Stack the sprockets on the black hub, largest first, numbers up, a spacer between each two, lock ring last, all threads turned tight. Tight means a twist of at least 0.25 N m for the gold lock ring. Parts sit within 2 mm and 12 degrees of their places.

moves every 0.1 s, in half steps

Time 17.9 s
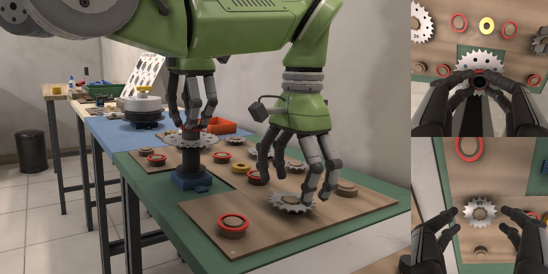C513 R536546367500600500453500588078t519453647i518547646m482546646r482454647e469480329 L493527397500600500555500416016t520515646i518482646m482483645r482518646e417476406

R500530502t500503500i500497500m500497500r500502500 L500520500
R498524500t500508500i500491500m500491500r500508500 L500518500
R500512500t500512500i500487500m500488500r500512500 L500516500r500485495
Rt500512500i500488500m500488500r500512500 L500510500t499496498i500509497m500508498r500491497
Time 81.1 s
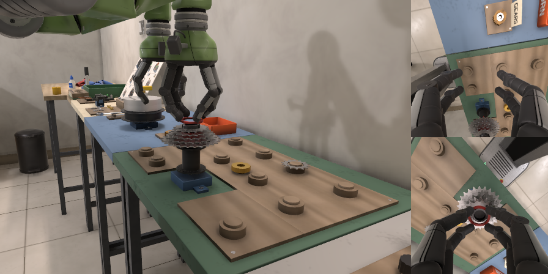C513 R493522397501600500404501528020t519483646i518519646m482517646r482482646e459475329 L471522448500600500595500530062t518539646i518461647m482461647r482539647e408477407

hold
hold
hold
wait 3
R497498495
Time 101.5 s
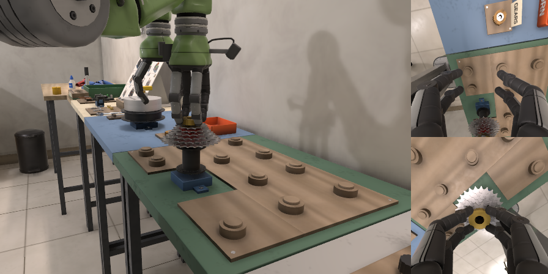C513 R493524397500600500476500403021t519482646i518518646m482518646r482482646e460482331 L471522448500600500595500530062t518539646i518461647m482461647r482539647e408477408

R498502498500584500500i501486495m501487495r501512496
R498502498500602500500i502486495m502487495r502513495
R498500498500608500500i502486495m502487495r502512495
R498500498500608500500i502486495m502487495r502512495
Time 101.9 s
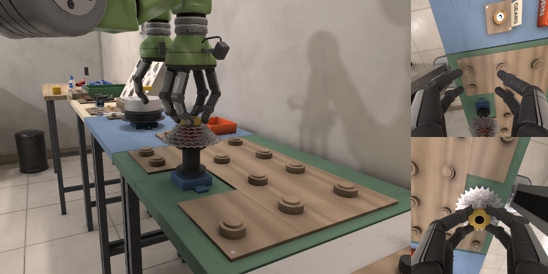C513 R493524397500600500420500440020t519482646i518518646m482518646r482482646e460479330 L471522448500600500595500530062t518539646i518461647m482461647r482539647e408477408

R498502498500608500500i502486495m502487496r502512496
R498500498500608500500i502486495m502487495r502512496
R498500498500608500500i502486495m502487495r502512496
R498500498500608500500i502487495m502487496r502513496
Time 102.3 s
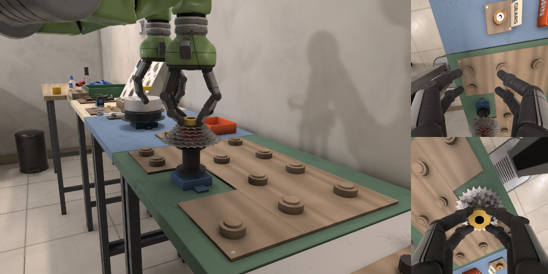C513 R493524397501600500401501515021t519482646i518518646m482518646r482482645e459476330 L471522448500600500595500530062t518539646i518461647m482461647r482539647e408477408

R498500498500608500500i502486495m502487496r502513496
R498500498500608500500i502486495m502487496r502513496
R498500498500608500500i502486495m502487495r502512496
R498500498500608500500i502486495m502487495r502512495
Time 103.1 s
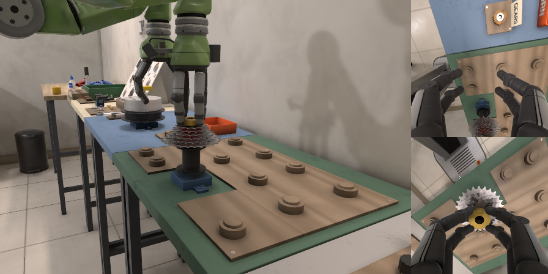C513 R493524397500600499516501599020t519482646i518518646m482518646r482482645e459469329 L471522448500600500595500530062t518539646i518461647m482461647r482539647e408477408

R498500498502608500500i502486495m502487495r502512496
R498500498502608500500i502486495m502487496r502512496
R498500498500608500500i502486495m502487495r502512496
R498500498500608498500i502486495m502487496r502512496
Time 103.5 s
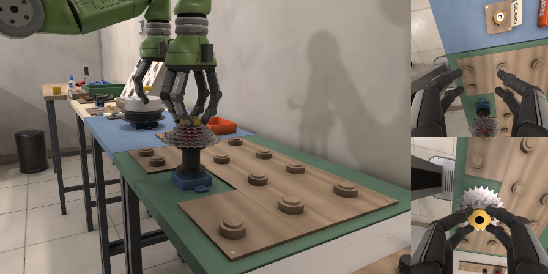C513 R493524397500600500576500565021t519482646i518518646m482518646r482482645e459465328 L471522448500600500595500530062t518539646i518461647m482461647r482539647e408477408

R498500498500608498500i502486495m502487495r502512496e498494498
R498500498500608500500i502486495m502487495r502512496
R498500498500608500500i502486495m502487495r502512496e500496500
R498500498500606500500i502486495m502487495r502512496
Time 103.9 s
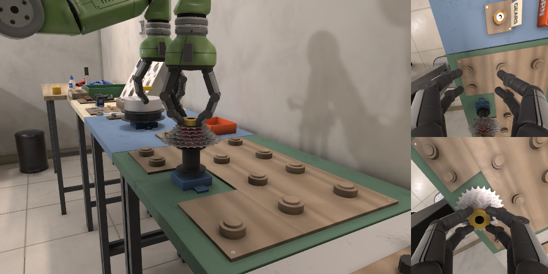C513 R493524397500600500600500492021t519482646i518518646m482518646r482482645e459463328 L471522448500600500595500530062t518539646i518461647m482461647r482539647e408477408

R498500498500592500500i502486495m502487496r502512496
R498500498500574500500i502486495m502487496r502512496e500496500
R498500498500544498500i502486495m502487496r502512496
Ri502486495m502487495r502512496
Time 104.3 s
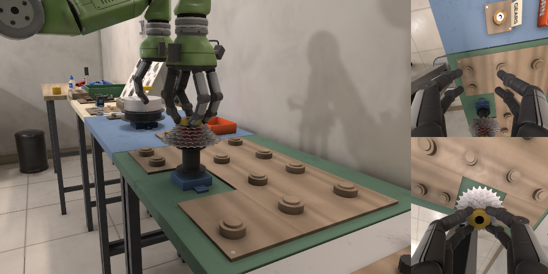C513 R493524397500600500577500436020t519482646i518518646m482518646r482482645e459462328 L471522448500600500595500530062t518539646i518461647m482461647r482539647e408477408

R498500498500502500500i502486495m502487495r502512496
Ri502486495m502487495r502512496
Rt499508497i502490496m502490497r502509497
R498500498500498500500t500503499i501496499m501497499r501503499
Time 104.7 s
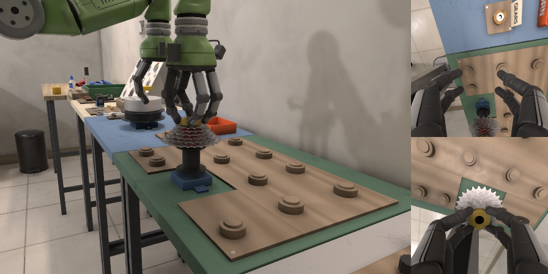C513 R493524397500600500575500433021t519482646i518518646m482518646r482482645e459462328 L471522448500600500595500530062t518539646i518461647m482461647r482539647e408477408

R498498498t500499500i500501500m500501500r500499500
R498498498500498500500t500499500i500501500m500501500r500499500
R498498498500492500500t500498500i500501500m500502500r500499500
R498498498500470500500t500498500i500502500m500502500r500498500
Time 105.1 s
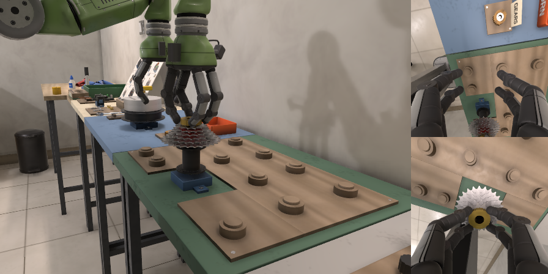C513 R493524397500600500577500436025t519480646i518520646m482520646r482480646e459462328 L471522448500600500595500530062t518539646i518461647m482461647r482539647e408477408

R498498498500444500500t500497500i500503500m500503500r500497500
R498498500500418500500i500503500
R498498500500400500500t500498500i500501500r500499500
R498500498500394500500i500501500m500501500r500499500
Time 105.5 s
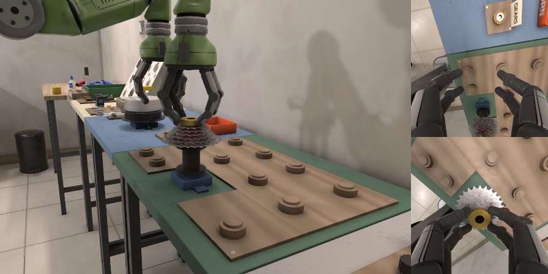C513 R493524397500600499597500476031t519477646i518523646m482523646r482477646e459464328 L471522448500600500595500530062t518539646i518461647m482461647r482539647e408477408

R498500498500392500500i500501500m500501500
R500498500500392500500t500499500m500502500r500498500e500522500 Le500498500
R498498500500392500500
R498498498500392500500
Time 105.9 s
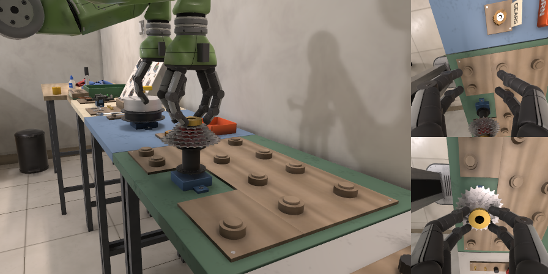C513 R493524397501600500580500560033t519476646i518524646m482524646r482476646e459468328 L471522448500600500595500530062t518539646i518461647m482461647r482539647e408477408

R498500498500392502500i500501500
R498500498500394502500r500500501
R500498498500394500500
R498500498500392500500
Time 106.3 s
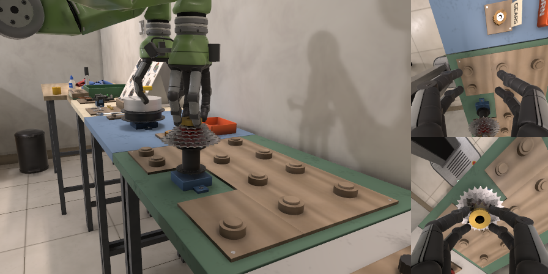C513 R493524397500600500514500599034t519475646i518525646m482525646r482475647e459470329 L471522448500600500595500530062t518539646i518461647m482461647r482539647e408477408

R498500498500392500500
R498498500500392500500
R498500500500392500500
R498500500500392500500
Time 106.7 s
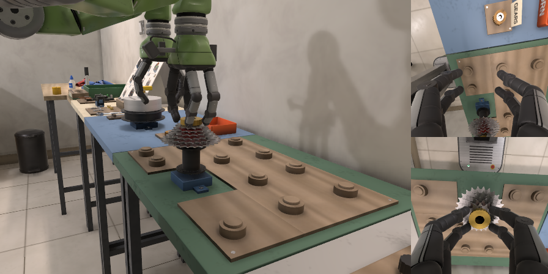C513 R493524397500600500439500579034t519475646i518525646m482525646r482475647e459473329 L471522448500600500595500530062t518539646i518461647m482461647r482539647e408477408

R498498498500394500500
R498498498500392500500
R498500498500392500500
R498500498500394500500
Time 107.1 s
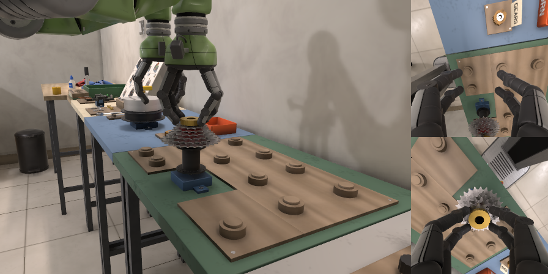C513 R493524397500600500401500512034t519475646i518525646m482525646r482475647e459476329 L471522448500600500595500530062t518539646i518461647m482461647r482539647e408477408

R500498500500394500500
R498498498500392500500
R498498498500392500500
R498500498500392500500
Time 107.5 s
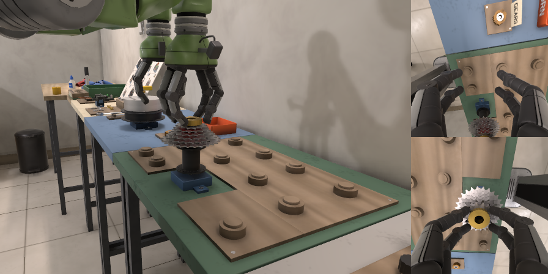C513 R493524397500600500422500438034t519475646i518525646m482525646r482475647e460479330 L471522448500600500595500530062t518539646i518461647m482461647r482539647e408477408

R498500500500396500500
R498500498500408500500
R498498498500424500500
R498500498500442500500
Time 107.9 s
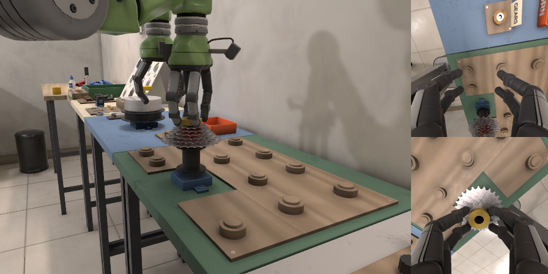C513 R493524397500600500478500403034t519475646i518525646m482525646r482475647e460481330 L471522448500600500595500530062t518539646i518461647m482461647r482539647e408477408

R498502500500458500500
R498500500500478500500
R498500498500492500500
hold
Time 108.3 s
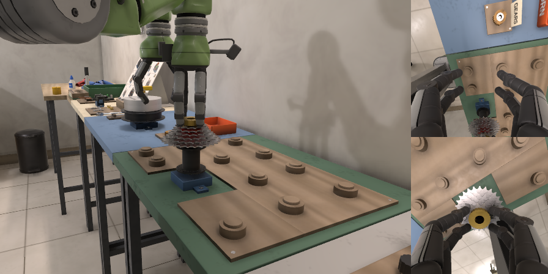C513 R493524397500600499498499400034t519475646i518525646m482525646r482475647e460481331 L471522448500600500595500530062t518539646i518461647m482461647r482539647e408477408

Rt499502501i500498501m500498501r500503500e500516500
Rt499508501i500493501m500493501r500509500
Rt500506500i500495500m500495500r500505500
Rt500505498i500493498m500493498r500508498
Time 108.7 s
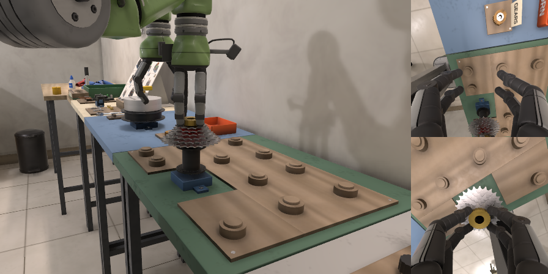C513 R493524397500600500498500400026t518480647i518521647m482521647r482480647e460482331 L471522448500600500595500530062t518539646i518461647m482461647r482539647e408477408

Rt500507497i500489496m500489496r500512496
Rt500511495i500484494m500485494r500516493
Rt500508497i500488496m500489496r500513495
Rt500506498i500492497m500493498r500510497
Rt500507498i500490497m500491497r500511496
R498500498t500505498i500492497m500493498r500509497
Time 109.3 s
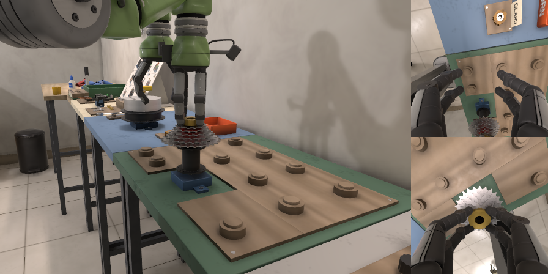C513 R493524397500600500498500400022t519481646i518519646m482518646r482482646e460482331 L471522448500600500595500530062t518539646i518461647m482461647r482539647e408477408

R498502498500504500500
R498502498500528500500e500506500 Le500498500
R498502498500558500500t499506498i500491497m500492497r500510496
R498502498500586500500t499507498i500489497m500490497r500512496
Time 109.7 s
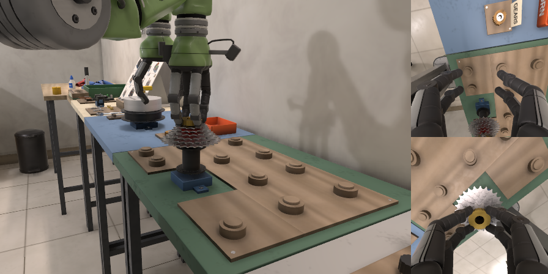C513 R493524397500600500470500405022t519481646i518519646m482518646r482482646e460483331 L471522448500600500595500530062t518539646i518461647m482461647r482539647e408477408

R498502498500602500500t499508497i500488496m500488496r500513495
R498502498500608498500t500509497i500487495r500514495
R498502498500610498500m500488495
R498502498500612500500
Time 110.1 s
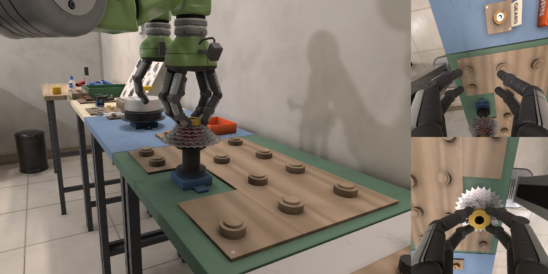C513 R493524397501600500411501454021t519482646i518518645m482518645r482483646e460480330 L471522448500600500595500530062t518539646i518461647m482461647r482539647e408477408

R498502498500612500500
R499502496500612500500e498490498
R498500498500610500500
R498500498500610500500
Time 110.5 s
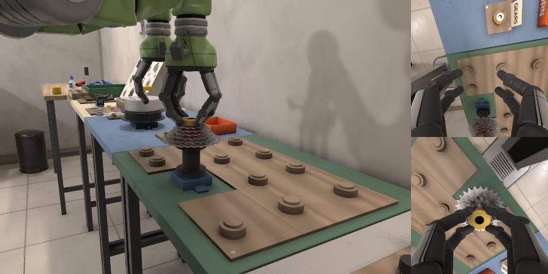C513 R493524397501600500403501522021t519482646i518518645m482518645r482483645e459477330 L471522448500600500595500530062t518539646i518461647m482461647r482539647e408477408

R498502498500610500500
R498500498500610500500t499507498i501489497m501490497r501512496
R498500498500610500500t499508497i501488496m501488496r501514495
R498502498502610500500m501488496r501514495e499492496
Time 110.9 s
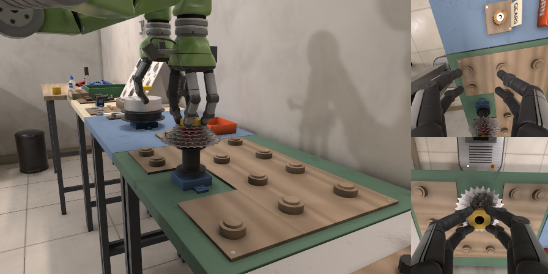C513 R493524397500600499458501591021t518482646i518518645m482518645r482483646e459473329 L471522448500600500595500530062t518539646i518461647m482461647r482539647e408477408

R498500498502610500500t500509497m501488496r501514495
R498500498500610500500i501487496m501488496r501514495
R498500498500610500500
R498502498500610498500t499507497i501489496m501489496r501512495
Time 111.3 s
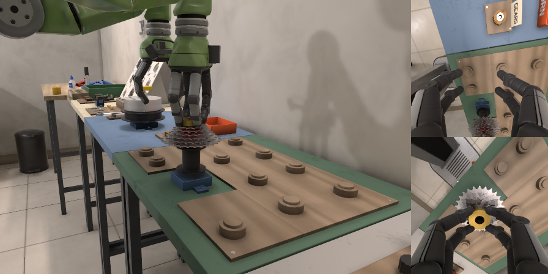C513 R493525397500600500535500593021t519482646i518518645m482518645r482483646e459470329 L471522448500600500595500530062t518539646i518461647m482461647r482539647e408477408

R498502498500610498500t499508497i501487496m501487496r501514495
R498500498500610500500i501487496m501488496r501514495e498492498 Le500498500
R498502498500610500500i501487496m501488496r501514495
R498502498500610500500i501487495m501487495r501513495
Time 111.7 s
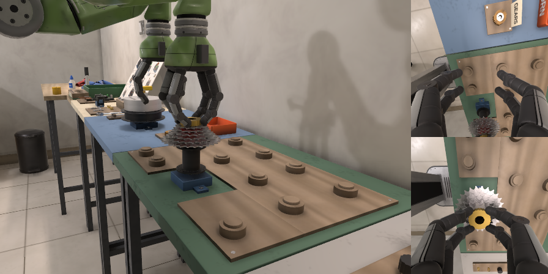C513 R493525397500600500592500539021t518482646i518518645m482518645r482483646e459468329 L471522448500600500595500530062t518539646i518461647m482461647r482539647e408477407

R498500498500610500500
R498502498500610500500
R498500498500610498500
R498500498500610498500
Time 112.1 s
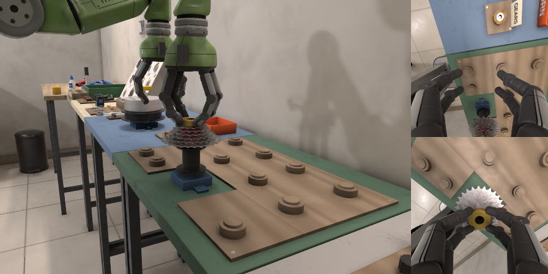C513 R493525397500600500592500461021t518482646i518518645m482518645r482483645e459464328 L471522448500600500595500530062t518539646i518461647m482461647r482539647e408477407

R498500498500608500500e500490500
R498500498500594500500
R498500498500576500500
R498500498500544500500
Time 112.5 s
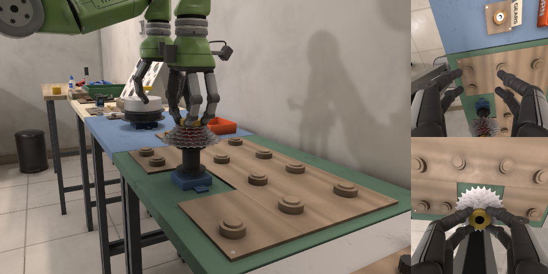C513 R493525397500600500552500415021t518482646i518518645m482518645r482483645e459461328 L471522448500600500595500530062t518539646i518461647m482461647r482539647e408477407

R498500498500516500500t500507498i501489497m501489497r501512496
Rt500508497i501488496m501488496r501514495
Ri501487496m501488496r501514495
Ri501487496m501488496r501514495
Ri501488496m501488496r501513495
Rt500504499i500494498m500494498r500507498
R498498498t500499500i500501500m500501500r500500501
R498498498500498500500r500499500
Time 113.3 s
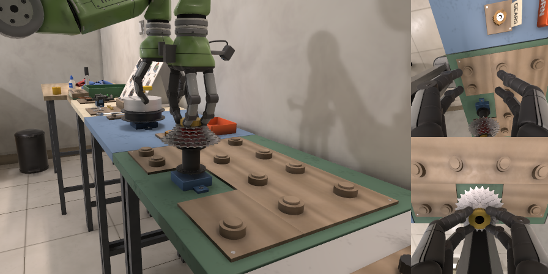C513 R493524397500600500550500413022t519481646i518519646m482518646r482482646e459461328 L471522448500600500595500530062t518539646i518461647m482461647r482539647e408477407

R498498498t500498500i500501500m500502500r500498500
R498498498500480498500t500498500i500502500m500502500r500498500
R498498498500454498500t500497500i500503500m500503500r500497500
R498498498500428500500
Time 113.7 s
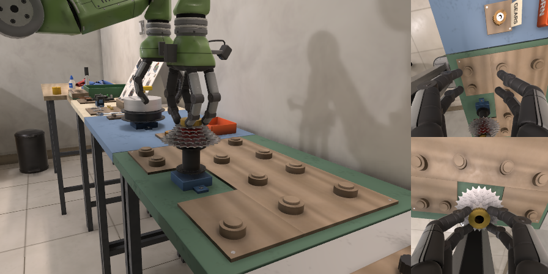C513 R493524397501600500563500422028t519478646i518522646m482521646r482479646e459461328 L471522448500600500595500530062t518539646i518461647m482461647r482539647e408477407

R500498500500408500500i500501500
R500498500500398500500
R498500500500394500500m500501500r500498500
R498498500500394500500t500499500i500501500m500502500
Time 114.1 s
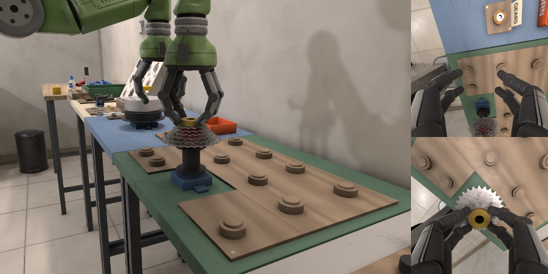C513 R493524397500600500599500483030t519477646i518523646m482523646r482478646e459464328 L471522448500600500595500530062t518539646i518461647m482461647r482539647e408477407

R498498498500394500500r500498500
R498500498500394500500i500502501m500501501
R498500498500394500500m500501501
R498498500500394500500t500499501
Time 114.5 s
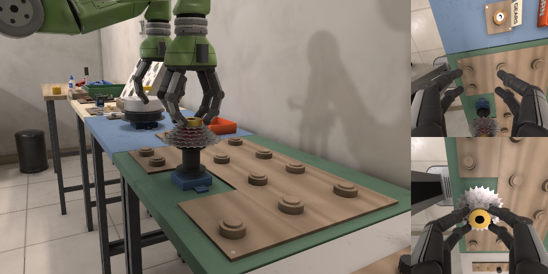C513 R493524397500600500582500557033t519476646i518525647m482525647r482476646e459467328 L471522448500600500595500530062t518539646i518461647m482461647r482539647e408477407

R498498498500394500500r500499500
R498500498500394500500
R500500498500394500500
R500500500500394500500
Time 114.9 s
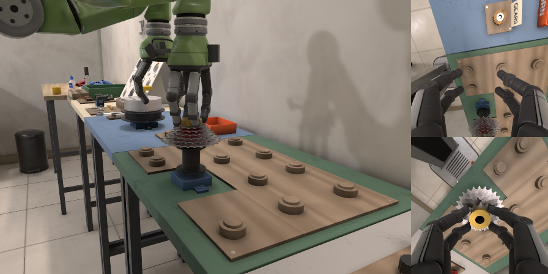C513 R493524397500600500518500598034t519475647i518525647m482525647r482475646e459469328 L471522448500600500595500530062t518539646i518461647m482461647r482539647e408477407

R498500500500394500500
R498498498498394500500
R498500498498394500500
R498500498500394500500
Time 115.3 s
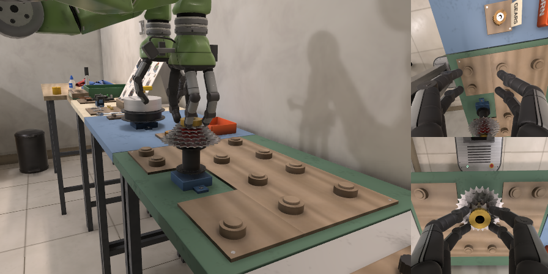C513 R493524397501600500444501583034t519475647i518525647m482525647r482475646e459472329 L471522448500600500595500530062t518539646i518461647m482461647r482539647e408477407

R498500498500396500500
R498500498500394500500
R498500500500394500500
R498500498500394500500
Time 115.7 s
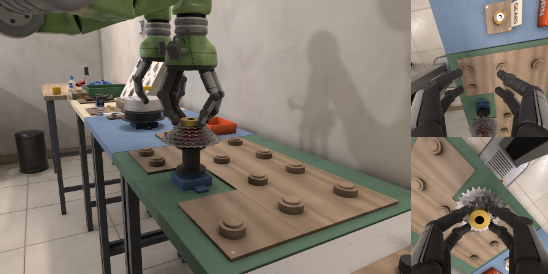C513 R493524397500600500402500519034t519475647i518525647m482525647r482475646e459475329 L471522448500600500595500530062t518539646i518461647m482461647r482539647e408477407

R498500498500394500500
R498500498500394500500
R498498500500394500500
R498498498500396500500
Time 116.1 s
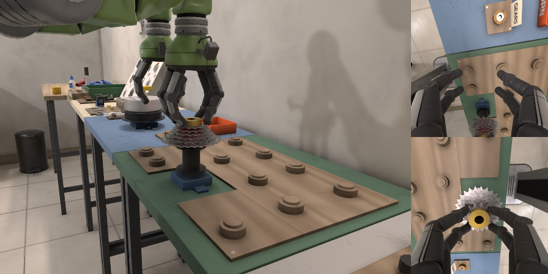C513 R493524397500600500417500445034t519475647i518525647m482525647r482475646e459477330 L471522448500600500595500530062t518539646i518461647m482461647r482539647e408477407

R498500498500396500500
R500500498500404498500
R498498500500418500500
R498500500500436500500
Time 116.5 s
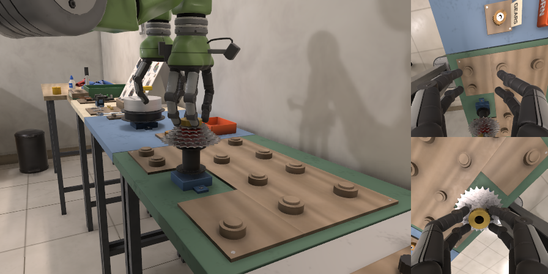C513 R493524397500600500471500404034t519475647i518525647m482525647r482475646e460480330 L471522448500600500595500530062t518539646i518461647m482461647r482539647e408477407

R498502498500450500500
R498502498500470500500
R498502498500488500500
hold
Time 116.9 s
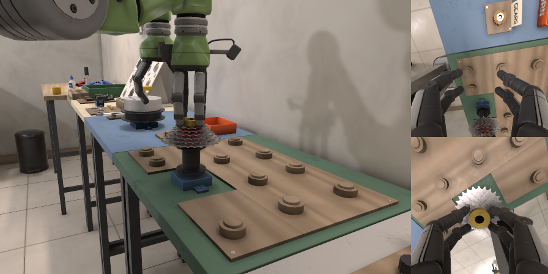C513 R493524397500600500496500400035t519475647i518525647m482525647r482475646e460481331 L471522448500600500595500530062t518539646i518461647m482461647r482539647e408477407

Rt500502500i500499500m500499500
Rt500507500i500494500m500494500r500505501
Rt500511500i500489500m500489500r500511501
Rt500502499i500498500m500498500r500501500
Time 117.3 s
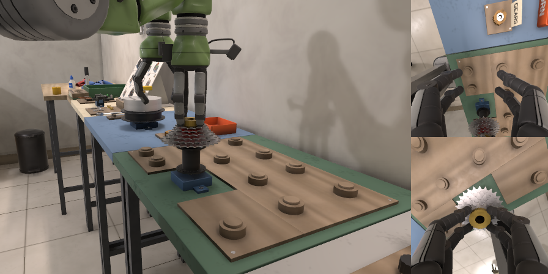C513 R493524397500600500496500400026t519479648i518520647m482520647r482480647e460481331 L471522448500600500595500530062t518539646i518461647m482461647r482539647e408477407

Rt499505497i500495497m500495497r500504497
Rt499510495i500489494m500488494r500509495
Rt499512495i500486494m500486494r500513495
Ri500488496r500511497
Rt500511497i500492498m500490497r500507498
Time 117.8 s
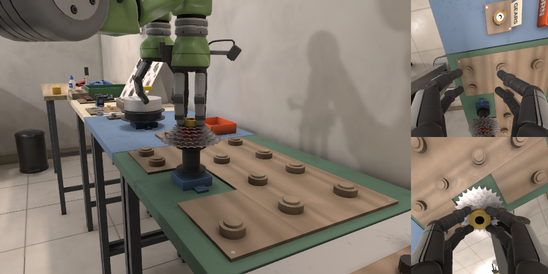C513 R493525397500600500495500400025t519478646i518518645m482519645r482482645e460481330 L471522448500600500595500530062t518539646i518461647m482461647r482539647e408477407

Rt500509497i500493498m500492498r500505498
R498502498t500511496i500491497m500491497r500507497
R498502498500518500500t499512496i500489496m500489496r500509497
R498502498500546500500m500488496r500510497
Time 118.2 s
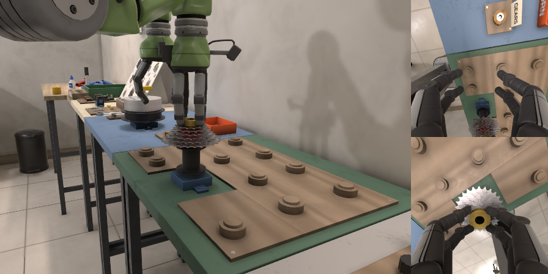C513 R493525397500600500491500400025t519478646i518518645m482519645r482482645e460481330 L471522448500600500595500530062t518539646i518461647m482461647r482539647e408477407

R498502498500576500500
R498502498500596500500
R498502498500608500500
R498502498500612500500
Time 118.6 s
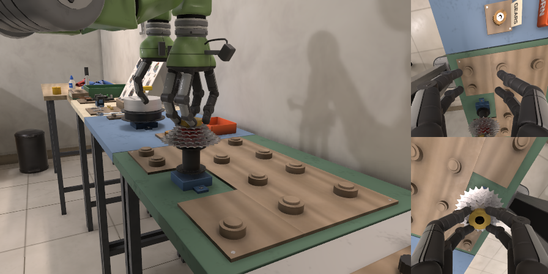C513 R494525397500600500433500425025t518477647i518518645m482519645r482482645e459478330 L471522448500600500595500530062t518539646i518461647m482461647r482539647e408477407

R496502497500612500500
R496502497500612500500
R498502498500612500500
R498502498500610500500
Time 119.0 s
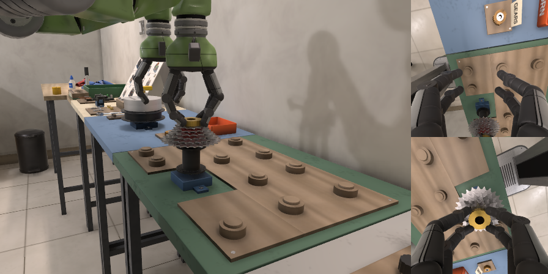C513 R493525397501600500400501497025t518477647i518518645m482519645r482482645e459475329 L471522448500600500595500530062t518539646i518461647m482461647r482539647e408477407

R498502498500610500500
R498502498500610502500
R498502498500612502500
R498502498500612500500
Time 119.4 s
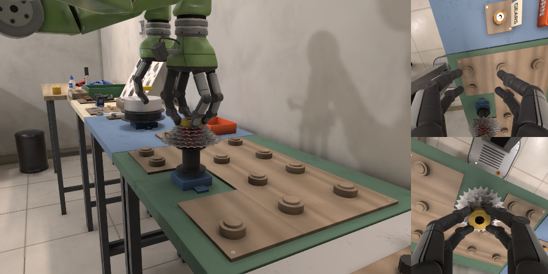C513 R493525397500600500421500562025t518477647i518518645m482519645r482482645e459471329 L471522448500600500595500530062t518539646i518461647m482461647r482539647e408477407

R498502498500612500500
R498502498500610500500
R498502498500610500500t500513495i500490497r500509497
R498502498500610500500
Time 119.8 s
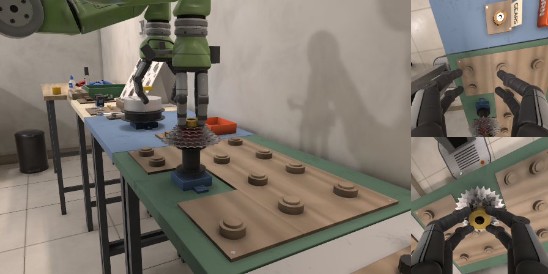C513 R493525397500600499500501600025t518477647i518518645m482519645r482482645e459467329 L471522448500600500595500530062t518539646i518461647m482461647r482539647e408477407

R498502498500612500500
R498502498500610500500
R498502498500610498500
R498502498500610498500
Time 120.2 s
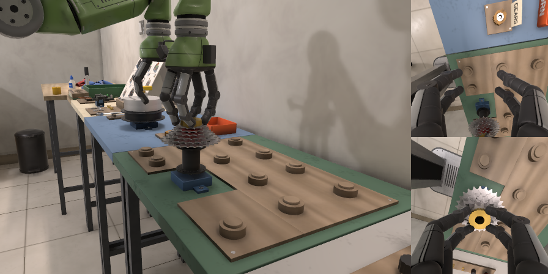C513 R493525397500600499572500570025t519477646i518518645m482519645r482482645e459463328 L471522448500600500595500530062t518539646i518461647m482461647r482539647e408477407

R500502498502612500500
R500502498502610500500
R498502498500610500500
R498502498500612500500
